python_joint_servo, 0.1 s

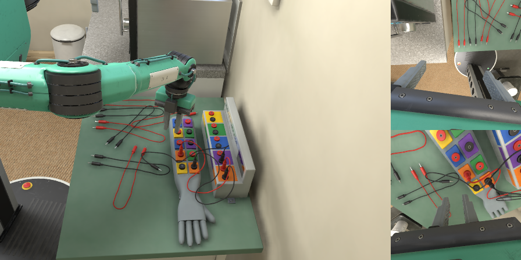R joints 100 7 -112 76 103 -80 -12, 629 10 181, -3 -13 -99, 98 -22 0, 25. L joints 117 78 -80 138 -58 109 -114, 321 329 411, 0 0 -100, 0 -100 0, 110. Torso joints 680. Camera 731 -821 931, -2 74 -67, 99 12 10
right.servo_j([1.738, 0.114, -1.962, 1.326, 1.803, -1.390, -0.207])
right.gripper.move(0.025)
left.servo_j([2.042, 1.358, -1.393, 2.407, -1.008, 1.903, -1.986])
left.gripper.move(0.110)
torso.move(0.680)

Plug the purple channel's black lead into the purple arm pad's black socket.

right.servo_j([1.748, 0.068, -1.990, 1.365, 1.774, -1.444, -0.255])
left.servo_j([2.042, 1.357, -1.393, 2.406, -1.008, 1.903, -1.985])
